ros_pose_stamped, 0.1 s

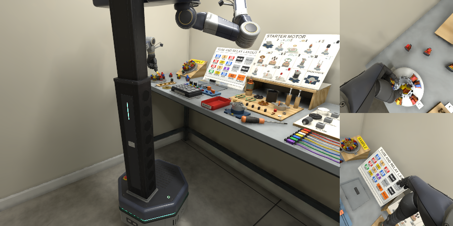R 462 -372 1237, 0 0 -100, 100 0 0, 96, tips 15 -12 123, 21 106 124, 4 106 125, -13 107 122, -28 104 102. L 489 260 953, -14 -46 -87, -50 -73 47, 7, tips 15 -31 124, 16 -63 125, 6 -43 75, -10 -40 66, -21 -39 59. Base. Camera -862 -655 1267, 79 46 -40, 50 -87 -1
right_pose: {position: {x: 0.4623, y: -0.3717, z: 1.2368}, orientation: {x: -0.707, y: -0.707, z: 0.000, w: 0.001}}
right_gripper: {position: 0.0960}
right_thumb: {thumb_x: 0.0150, thumb_y: -0.0120, thumb_z: 0.1231}
right_index: {index_x: 0.0211, index_y: 0.1056, index_z: 0.1242}
right_middle: {middle_x: 0.0040, middle_y: 0.1063, middle_z: 0.1253}
right_ring: {ring_x: -0.0125, ring_y: 0.1067, ring_z: 0.1216}
right_little: {little_x: -0.0281, little_y: 0.1044, little_z: 0.1022}
left_pose: {position: {x: 0.4894, y: 0.2605, z: 0.9533}, orientation: {x: 0.930, y: -0.268, z: -0.005, w: 0.251}}
left_gripper: {position: 0.0067}
left_thumb: {thumb_x: 0.0151, thumb_y: -0.0313, thumb_z: 0.1245}
left_index: {index_x: 0.0159, index_y: -0.0627, index_z: 0.1254}
left_middle: {middle_x: 0.0064, middle_y: -0.0433, middle_z: 0.0745}
left_ring: {ring_x: -0.0097, ring_y: -0.0403, ring_z: 0.0659}
left_little: {little_x: -0.0214, little_y: -0.0388, little_z: 0.0595}
base: {forward: 0.0000, left: 0.0000, turn_left: 0.000}

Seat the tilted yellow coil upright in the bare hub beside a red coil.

right_pose: {position: {x: 0.4620, y: -0.3721, z: 1.2368}, orientation: {x: -0.707, y: -0.707, z: 0.000, w: 0.001}}
left_pose: {position: {x: 0.4868, y: 0.2524, z: 0.9404}, orientation: {x: 0.931, y: -0.270, z: -0.010, w: 0.245}}
left_gripper: {position: 0.0053}
left_thumb: {thumb_x: 0.0151, thumb_y: -0.0338, thumb_z: 0.1245}
left_index: {index_x: 0.0158, index_y: -0.0602, index_z: 0.1254}
left_middle: {middle_x: 0.0064, middle_y: -0.0434, middle_z: 0.0747}
left_ring: {ring_x: -0.0097, ring_y: -0.0402, ring_z: 0.0653}
left_little: {little_x: -0.0212, little_y: -0.0388, little_z: 0.0595}
base: {forward: -0.0001, left: 0.0001, turn_left: 0.000}
